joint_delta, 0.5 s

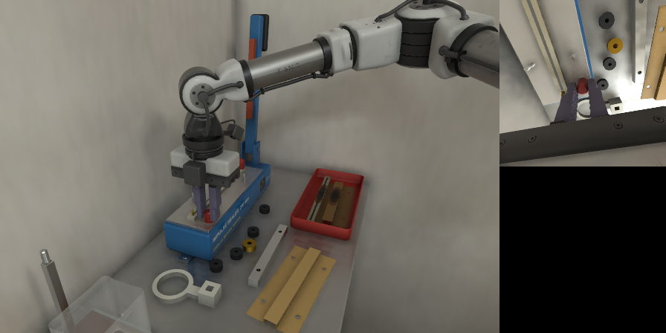R joints 37 102 -103 97 -80 76 126, 763 94 90, 0 0 -100, -93 -37 0, 17. Torso joints 688. Base. Camera 345 405 428, 64 -64 -43, -71 -71 0

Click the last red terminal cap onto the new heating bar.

R491521523478527526487492 B500500500
